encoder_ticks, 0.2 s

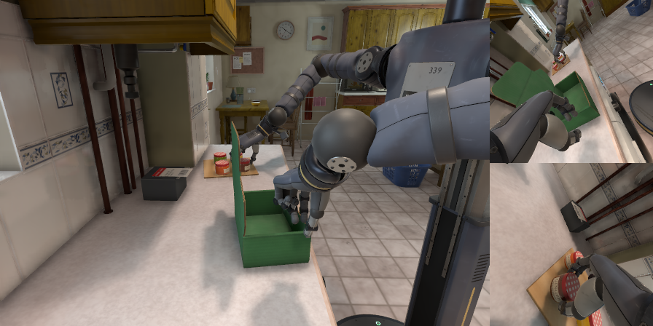R joints 18 94 -56 117 12 -30 62, 439 -468 952, 17 -28 -95, 97 21 11, 52, tips 15 12 124, 24 79 125, 6 78 125, -10 41 66, -21 39 59. L joints 95 54 -111 102 -50 47 115, 475 149 1041, 0 -10 -99, 4 99 -10, 24, tips 15 -28 124, 24 -66 126, 6 -66 125, -10 -40 67, -22 -39 59. Torso joints 801. Base. Camera 680 547 1305, -22 -92 -32, -97 24 -1
2251,3116,1415,3378,2185,1711,2750,52,15,12,124,24,79,125,6,78,125,-10,41,66,-21,39,59,3134,2657,786,3208,1480,2584,3351,24,15,-28,124,24,-66,126,6,-66,125,-10,-40,67,-22,-39,59,801,0,0,2048

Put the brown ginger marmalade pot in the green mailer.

2251,3116,1415,3378,2185,1711,2749,49,16,16,124,23,77,125,6,77,125,-10,41,66,-21,39,59,3134,2657,786,3208,1480,2584,3351,24,15,-28,124,24,-67,125,7,-66,125,-10,-40,66,-22,-39,59,801,0,0,2048
